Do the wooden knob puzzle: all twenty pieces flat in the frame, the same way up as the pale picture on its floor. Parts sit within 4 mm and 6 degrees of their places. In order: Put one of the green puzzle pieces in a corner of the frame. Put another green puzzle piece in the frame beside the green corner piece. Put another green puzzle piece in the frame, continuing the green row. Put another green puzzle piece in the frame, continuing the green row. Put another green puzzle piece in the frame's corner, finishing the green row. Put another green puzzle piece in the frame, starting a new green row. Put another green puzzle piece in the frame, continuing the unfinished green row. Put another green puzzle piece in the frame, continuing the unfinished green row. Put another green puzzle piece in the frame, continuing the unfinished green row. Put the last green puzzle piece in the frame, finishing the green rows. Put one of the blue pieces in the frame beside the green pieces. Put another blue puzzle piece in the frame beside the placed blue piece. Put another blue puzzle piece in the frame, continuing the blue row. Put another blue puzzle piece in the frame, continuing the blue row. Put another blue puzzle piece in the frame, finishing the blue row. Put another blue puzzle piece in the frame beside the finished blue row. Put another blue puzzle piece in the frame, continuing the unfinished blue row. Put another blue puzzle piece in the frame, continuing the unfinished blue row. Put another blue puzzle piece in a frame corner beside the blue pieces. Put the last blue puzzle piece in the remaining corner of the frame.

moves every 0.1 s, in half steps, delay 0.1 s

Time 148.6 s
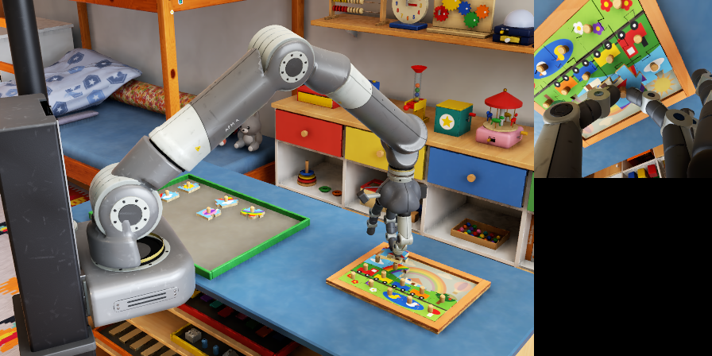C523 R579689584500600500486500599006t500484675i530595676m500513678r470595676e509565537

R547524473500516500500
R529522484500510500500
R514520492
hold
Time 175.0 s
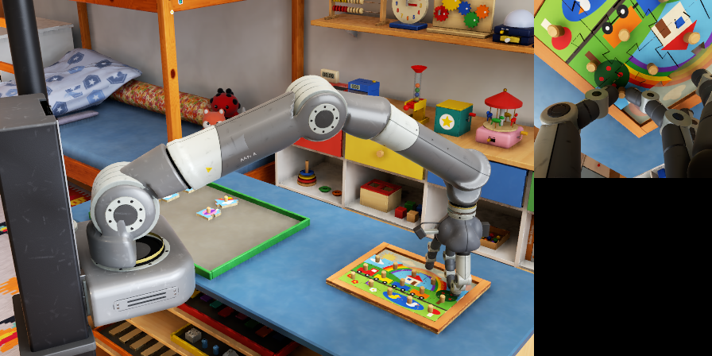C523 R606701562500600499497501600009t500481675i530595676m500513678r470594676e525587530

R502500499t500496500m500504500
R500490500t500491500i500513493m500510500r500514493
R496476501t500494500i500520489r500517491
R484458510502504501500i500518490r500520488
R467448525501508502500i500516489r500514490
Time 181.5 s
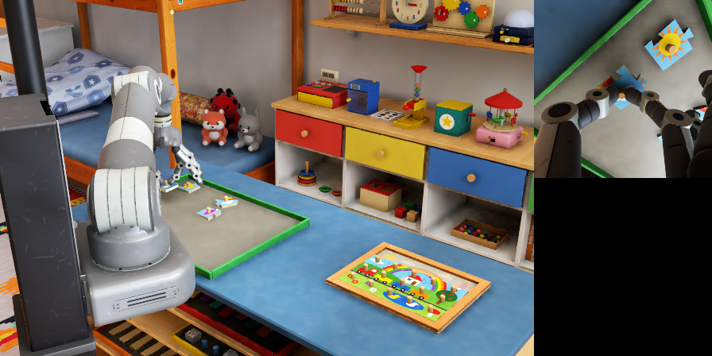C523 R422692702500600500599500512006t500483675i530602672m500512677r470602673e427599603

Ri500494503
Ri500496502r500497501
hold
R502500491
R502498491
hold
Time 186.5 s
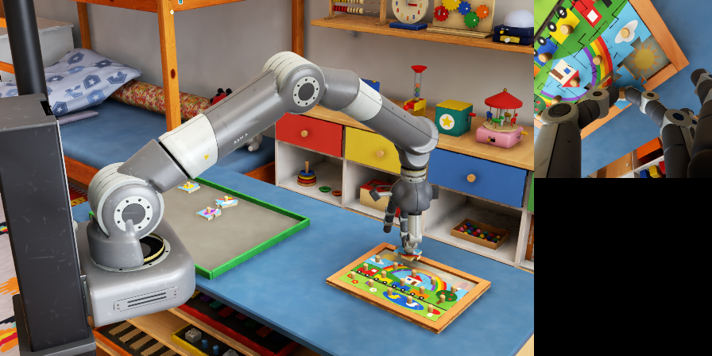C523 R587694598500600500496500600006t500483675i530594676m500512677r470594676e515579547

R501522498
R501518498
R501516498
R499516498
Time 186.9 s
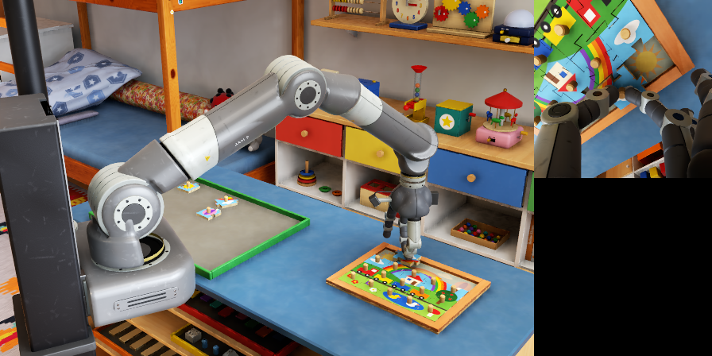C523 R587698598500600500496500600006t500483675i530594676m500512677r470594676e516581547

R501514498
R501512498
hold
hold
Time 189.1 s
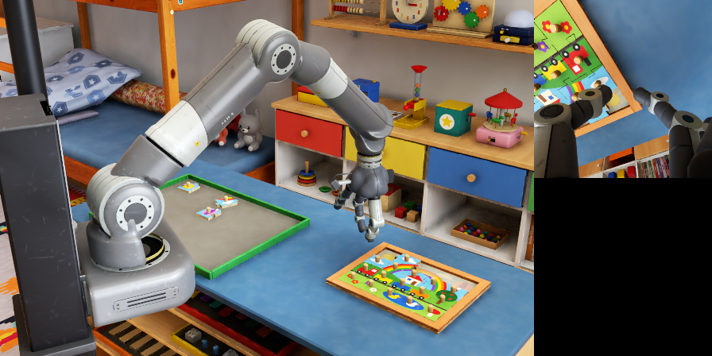C523 R559688608501600500472500596027t500473675i530625657m500524678r470623659e502563548

R375502543501470502500
R375500543501470502500
R376500541498470501500
R376502541498470501500
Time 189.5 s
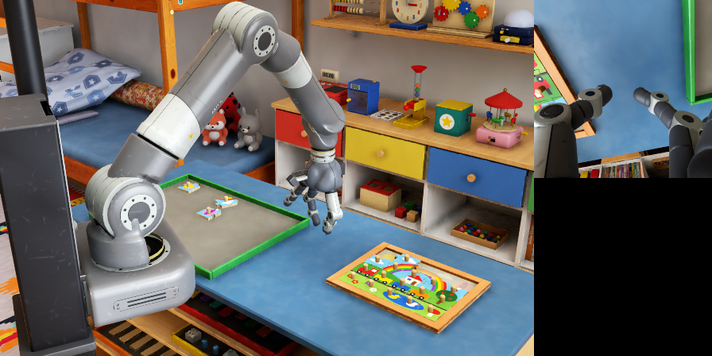C523 R531688618500600500451500587027t500473675i530624657m500524678r470622659e491555551

R377502542501470502500
R377502542501470502500
R376500541501470502500
R375502543501470502500
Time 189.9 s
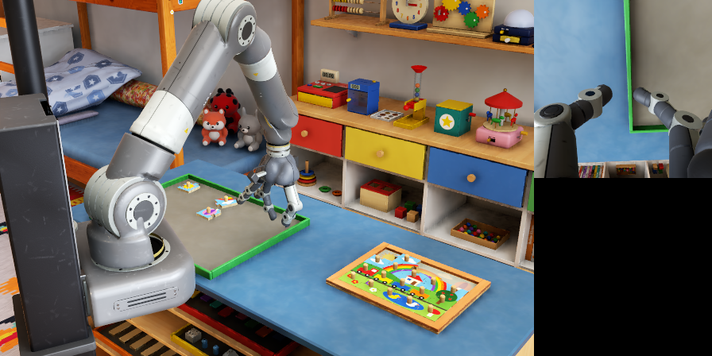C523 R504688628500600500432500573027t500473675i530624657m500524678r470622659e482552557

R377500542500470500500
R376502541500468500500
R376500541501470502500
R377500542501470502500
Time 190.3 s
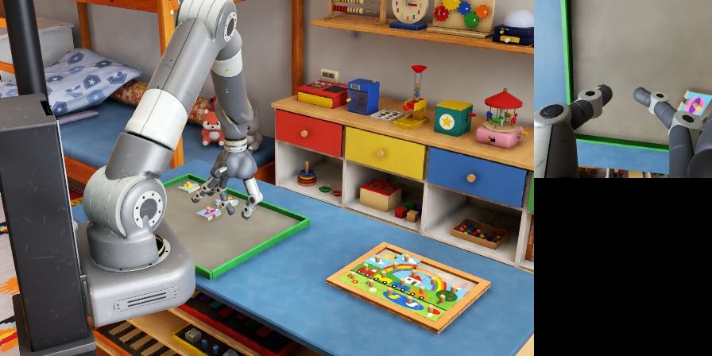C523 R477688639501600500417501555027t500473675i530624657m500524678r470622659e472551563

R377502542500470500500
R375502543500470500500
R376500541501470502500
R378500540502468501500
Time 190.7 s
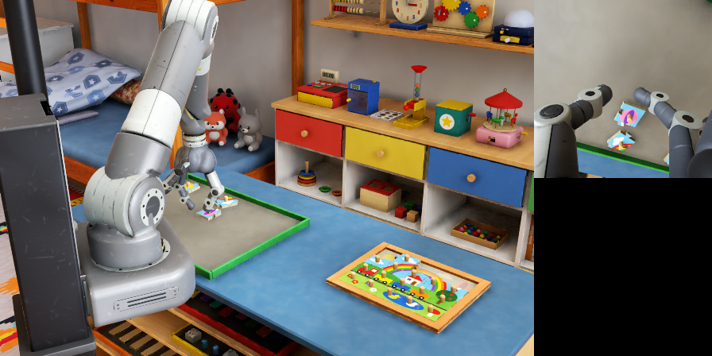C523 R449688649501600499406501535027t500473675i530624657m500524678r470622659e463554572

R376500541502468501500
R376502541501470502500
R381502541500472500500
R386502538502472499500
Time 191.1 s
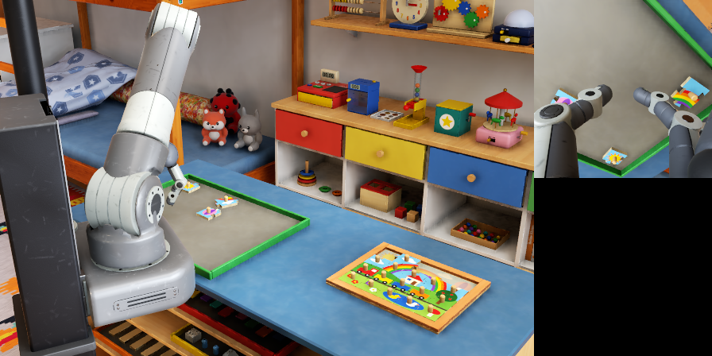C523 R422688659500600499401500511027t500473675i530624657m500524678r470622659e453560582

R399504533502476501500
R416508528502480501500
R437518521502484501500
R454528514501488502500
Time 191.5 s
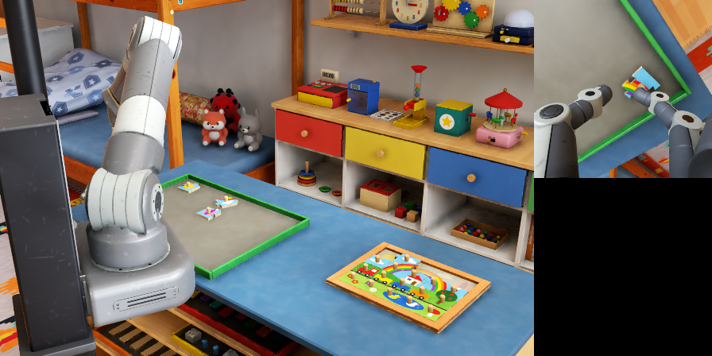C523 R401689666500600499400500495027t500473675i530624657m500524678r470622659e441569590

R475526507501494502500
R490520501502498499500
R499510498502498499500
hold
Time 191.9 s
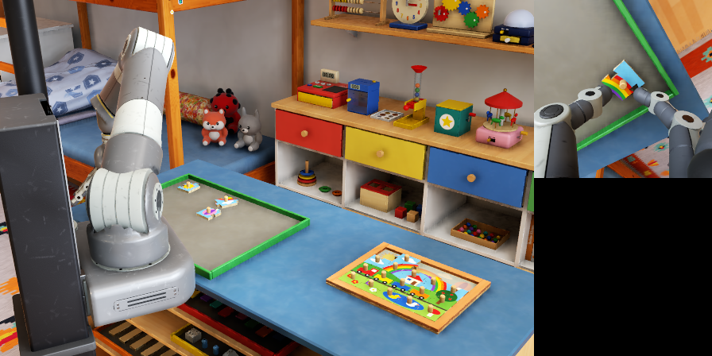C523 R392694670500600499401500487027t500473675i530624657m500524678r470622659e437574593

hold
hold
R501510498t500503500m500496500r500502498
R499520498t500504500m500495500
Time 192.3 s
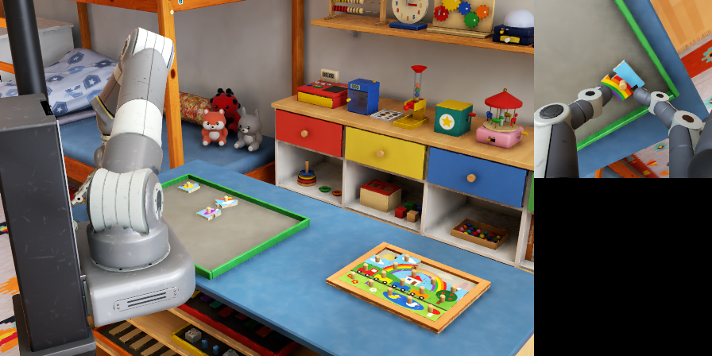C523 R392695670500600500401500486027t500473675i530624657m500524678r470622659e437574593

R499524498m500495500
R501522498t500504500m500495500r500503497
R501518498t500504500m500495500
R501512498t500504500m500495500
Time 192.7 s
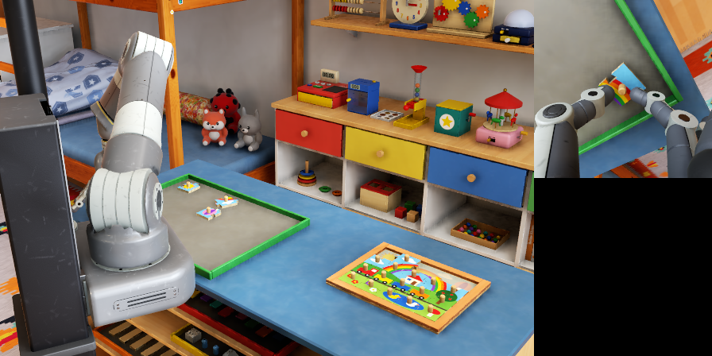C523 R392699670500600500401500486018t500477675i530624657m500519678r470621660e437577595

Rt500504500m500495500
R501502496t500504500m500495500
Rt500504501m500498500
R501502498t500502499m500494497r500503497
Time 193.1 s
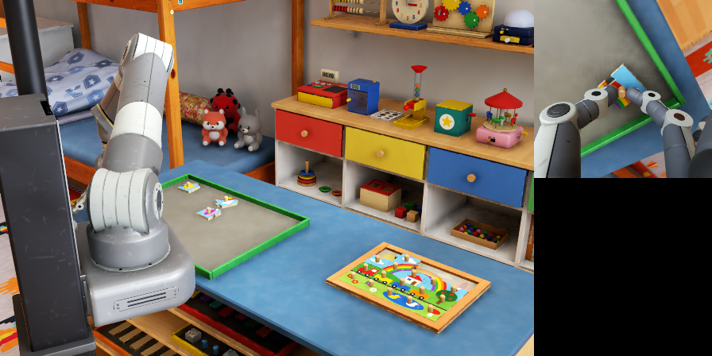C523 R392701670500600500401500486009t500481676i530624657m500514678r470621660e437578595

Rt500506497i500496503m500488494r500499500
R501500498t500510495i500492507m500482491r500495504
R501494498i500493506m500484493r500494505
R501486498i500492506m500484493r500495504
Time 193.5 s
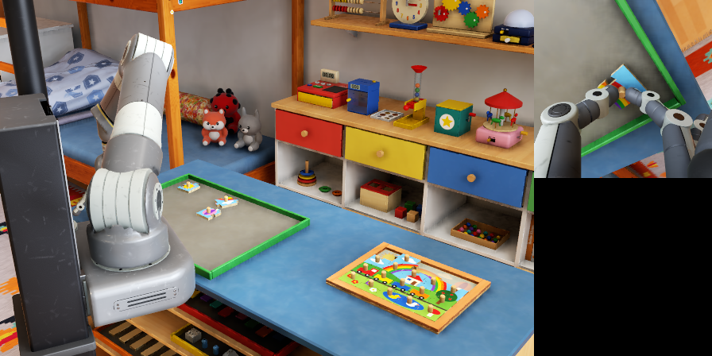C523 R392701670500600500401500486006t500483675i530619662m500512677r470614666e437578595

R501476498i500491506r500496503
R501468498i500493505
R501468498i500492505r500497502
R501476496i500492505
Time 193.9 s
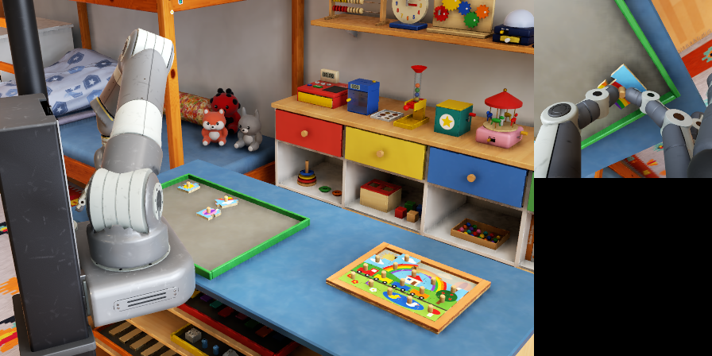C523 R392695670500600500401500486006t500483675i530610669m500512677r470610669e437575594

R501486498
Ri500495503r500499500
hold
Rr500497501
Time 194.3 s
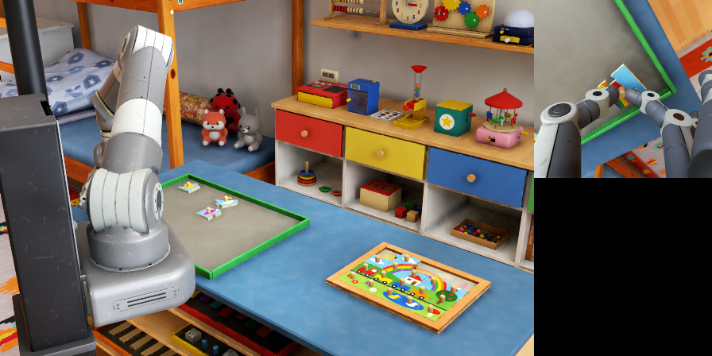C523 R392692670500600500401500486006t500483675i530602674m500512677r470607671e437573593

R503500495t500510496r500494503
R509494494500504500500r500493504
R520488491500510500500r500493504
R541486483500518500500
R564486475501528502500
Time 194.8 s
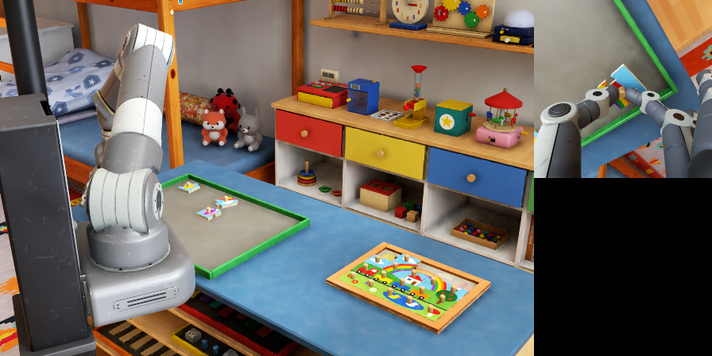C523 R394691669500600500401500490006t500483675i530600674m500512677r470600674e438571592

R586488465501538502500
R607492458500546500500
R620496452500552500500
R626500451498556501500
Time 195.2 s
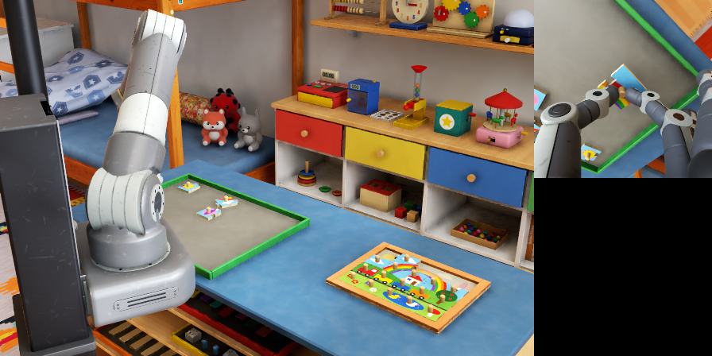C523 R412688662500600500402500517006t500483675i530600674m500512677r470598676e447562584

R630500450498558501500
R628500450500558500500e529482476
R628500450500556500500
R628502450498556501500
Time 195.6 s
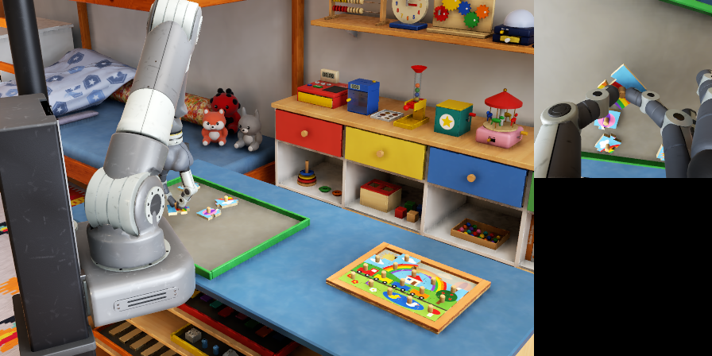C523 R439688651500600501418499558006t500483675i530600674m500512677r470598676e456554574

R631502449498558499500
R630502450498558499500
R628500450500556500500
R630502450500556500500
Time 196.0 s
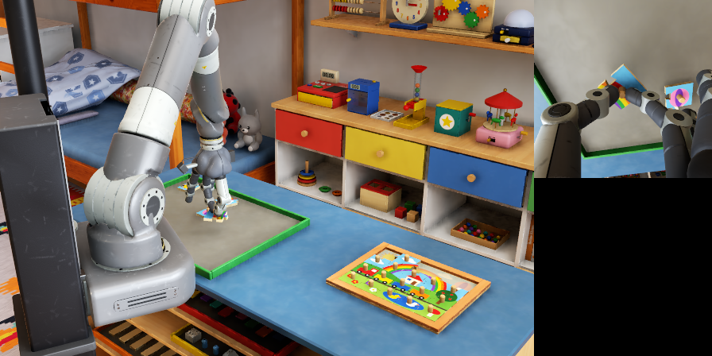C523 R467688640500600500451500587006t500483675i530600674m500512677r470598676e464549566

R630502450499556498500
R628502450498556499500
R628500450500558500500
R630502450500558500500
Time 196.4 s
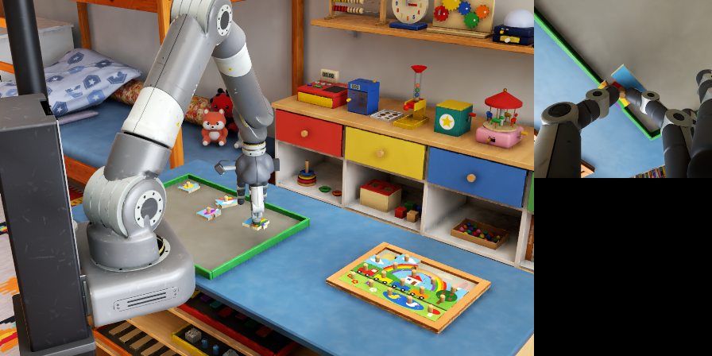C523 R495688629500600500492500600006t500483675i530600674m500512677r470598676e472549560

R630502450500556500500
R628502450500556500500
R628502450499558498500
R630502450499558498500
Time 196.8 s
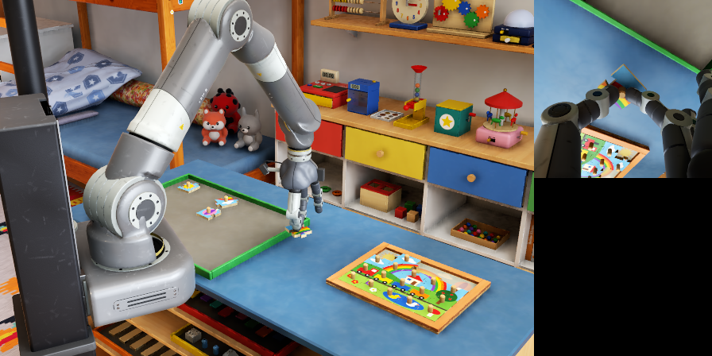C523 R523688618499600500536500593006t500483675i530600674m500512677r470598676e482552557

R628502450502556499500
R630502450502556499500
R630502450499558498500
R626502453499556498500
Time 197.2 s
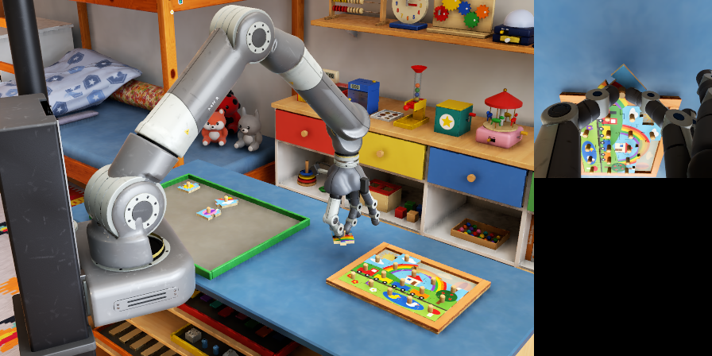C523 R552688606500600500573500569006t500483675i530600674m500512677r470598676e492558555

R624502453499554498500
R622502452501554498500
R607506458502548499500
R592510464502540499500
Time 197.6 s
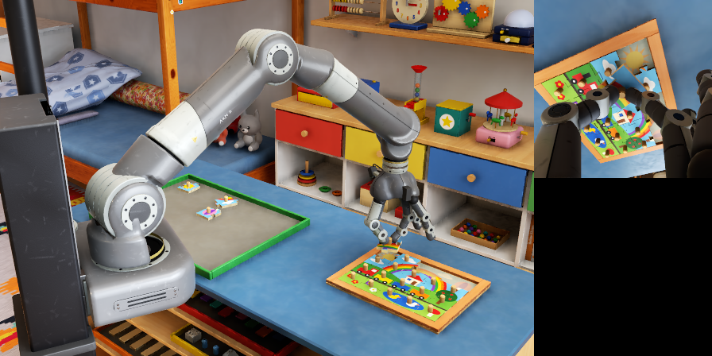C523 R579688596500600499595500532006t500483675i530600674m500512677r470598676e504570554

R571518471499532498500
R553524480499522498500
R532524488501514498500m500485494
R517522494
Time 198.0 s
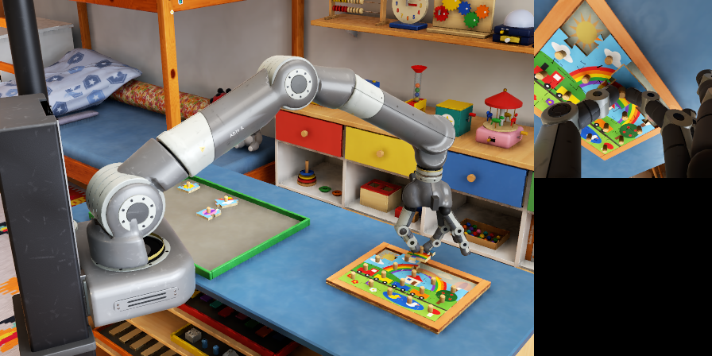C523 R595691589499600499600501507006t500483675i530600674m500512677r470598676e513582553

hold
hold
R499502498500500500500
hold
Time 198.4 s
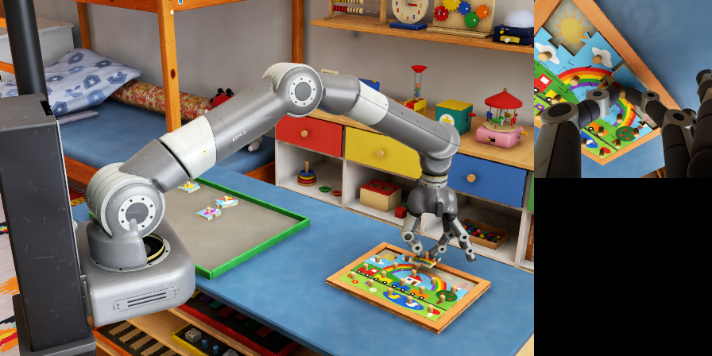C523 R597694589500600500600500504006t500483675i530600674m500512677r470598676e514584553

hold
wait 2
R502504499
hold
hold
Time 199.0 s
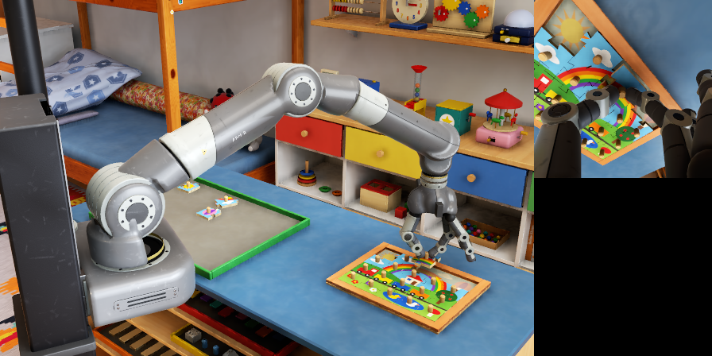C523 R597694589500600500600500504006t500483675i530600674m500512677r470598676e514584553

hold
R499512498
R499520498500502500500
R499524498
R501518498
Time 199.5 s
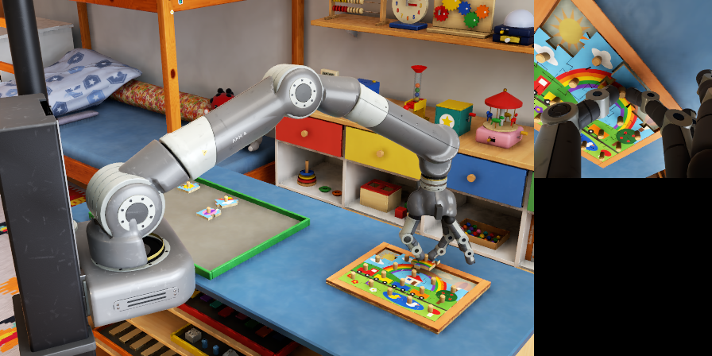C523 R597696588500600500600500504006t500483675i530600674m500512677r470598676e515585553

R501516498
R502514499
R502514499
R501512498
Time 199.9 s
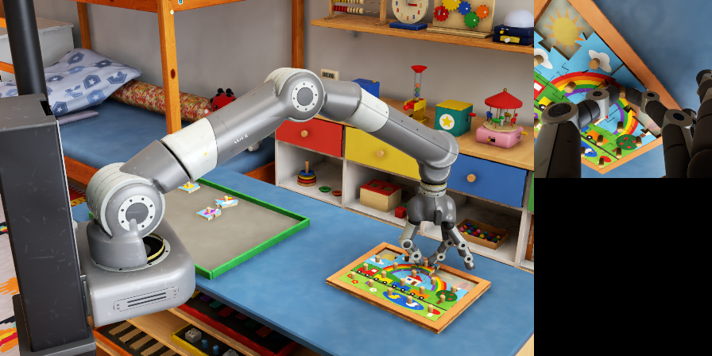C523 R597699588500600500600500503006t500483675i530600674m500512677r470598676e515587554

R499508498
R499504498
hold
hold
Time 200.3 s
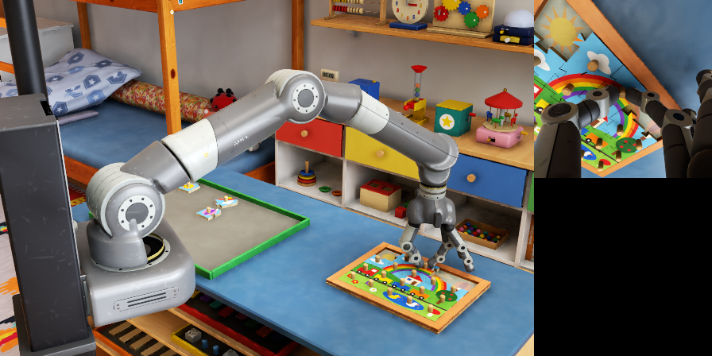C523 R597701588500600500600500503006t500483675i530600674m500512677r470598676e516588554

R501504498t500505498m500492497
Rt500499500m500499500
Rt500498500m500501500
Rt500497500m500503500
R500502500t500496500m500504500
R500500500t500491500i500507496m500510500r500508496
R500490500t500491501i500514491m500510500r500516491
R498478501t500496500i500518488m500507500r500520487
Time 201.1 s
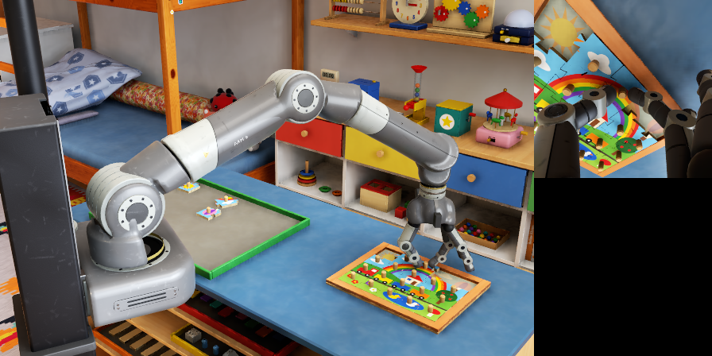C523 R597701589500600500600500503017t500478675i530602674m500518678r470599675e516588554

R486460510t500499500i500515488r500515489
R471450522500502500500i500510492r500510492
R443456542500504500500i500506495r500505496
R419472560501506502500i500504497r500505496
